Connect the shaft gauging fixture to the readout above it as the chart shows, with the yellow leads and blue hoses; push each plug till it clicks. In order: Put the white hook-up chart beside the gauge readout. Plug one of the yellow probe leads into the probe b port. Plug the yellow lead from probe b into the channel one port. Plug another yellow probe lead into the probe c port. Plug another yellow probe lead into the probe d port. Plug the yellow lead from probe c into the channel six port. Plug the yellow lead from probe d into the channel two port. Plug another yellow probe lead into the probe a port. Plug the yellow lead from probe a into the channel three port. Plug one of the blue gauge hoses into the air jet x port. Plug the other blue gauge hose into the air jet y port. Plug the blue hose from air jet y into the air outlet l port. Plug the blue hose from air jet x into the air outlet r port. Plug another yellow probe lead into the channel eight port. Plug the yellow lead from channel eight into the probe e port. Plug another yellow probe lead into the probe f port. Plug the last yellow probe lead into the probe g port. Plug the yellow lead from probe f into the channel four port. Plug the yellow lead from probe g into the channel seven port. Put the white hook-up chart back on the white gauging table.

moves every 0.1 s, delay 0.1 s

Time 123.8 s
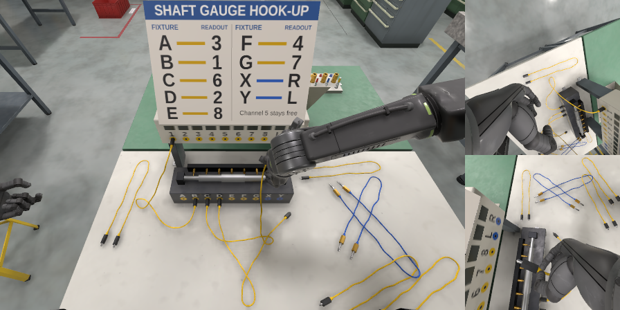C552 R516619338444557560561578484000t514530590i516543591m506538552r492536547l481535542e589540305 L388606312592516536517402499023t513485590i514436591m505464563r492466556l482467550e370536233 E500553

R460532525505483520500
R468536530504483520500
R477537535503484519500
R487532536503487514500
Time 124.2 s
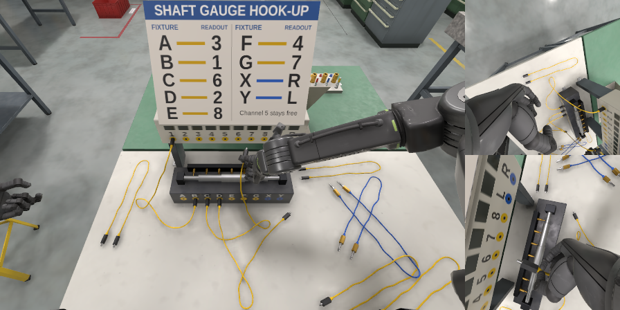C552 R504628347424540550545589497000t514530590i516543591m506538552r492536547l481535542e585551307 L388606312592516536517402499023t513485590i514436591m505464563r492466556l482467550e370536233 E500553

R494526534502491510500
R498516524
hold
hold
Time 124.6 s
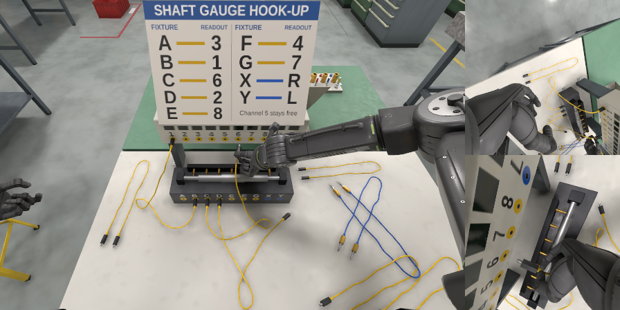C552 R501635356417533544537593501000t514530590i516543591m506538552r492536547l481535542e582554308 L388606312592516536517402499023t513485590i514436591m505464563r492466556l482467550e370536233 E500553

Rt502510495i502491495
Rt501507497i501494497r500501500
hold
Rt502507497
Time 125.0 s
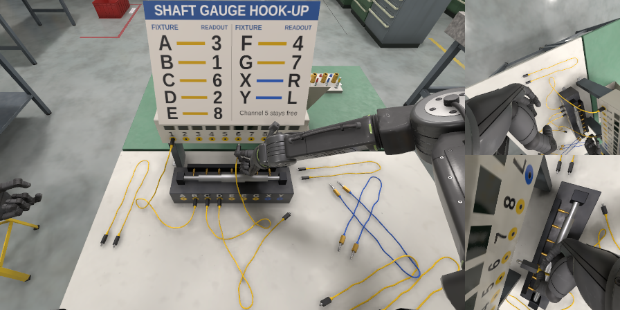C552 R502635356417533544537593502000t513530591i516544592m506538552r492536547l481535542e581554309 L388606312592516536517402499023t513485590i514436591m505464563r492466556l482467550e370536233 E500553

hold
hold
R501498502
R500497506
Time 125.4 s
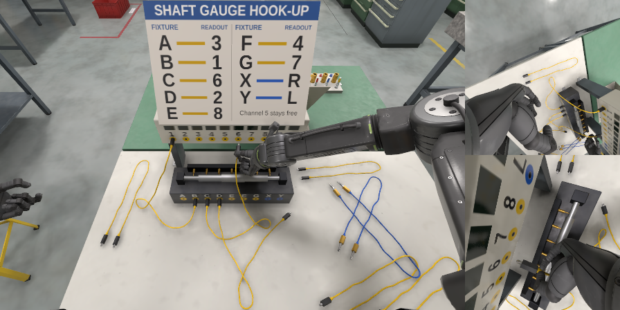C552 R502635356417533544537593501000t514530591i516543592m506538552r492536547l481535542e581554309 L388606312592516536517402499023t513485590i514436591m505464563r492466556l482467550e370536233 E500553

R500497509
R500498511
R501499511
R501499511
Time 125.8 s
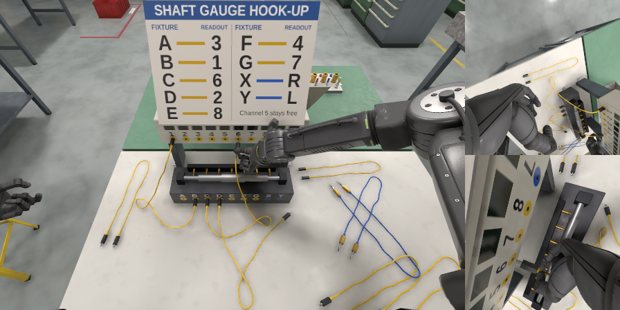C552 R501634360417533544537593501000t514530591i516543592m506538552r492536547l481535542e579552310 L388606312592516536517402499023t513485590i514436591m505464563r492466556l482467550e370536233 E500553

hold
hold
Rt502508496i501493496
Rt503510495i502492495
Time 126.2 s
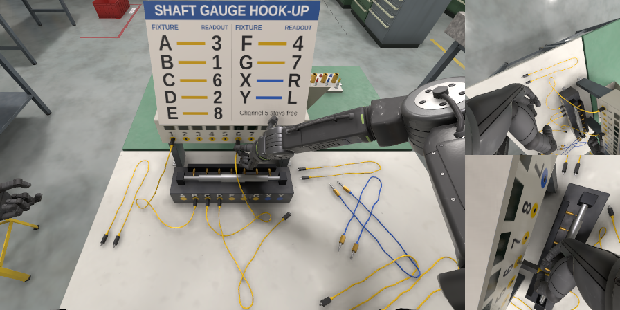C552 R501634362417533544537593502000t513530591i516544592m506538552r492536547l481535542e577552311 L388606312592516536517402499023t513485590i514436591m505464563r492466556l482467550e370536233 E500553

Rt503511495i502490494
Rt503512494i503489493
Rt503513493i503488492
Rt503515492i503487491
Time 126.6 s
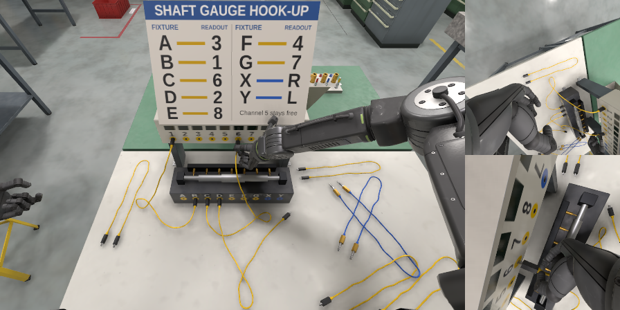C552 R501634362417533544537593502000t513530591i516543592m506538552r492536547l481535542e577552311 L388606312592516536517402499023t513485590i514436591m505464563r492466556l482467550e370536233 E500553

hold
hold
R502499501
R502498501
R503496501
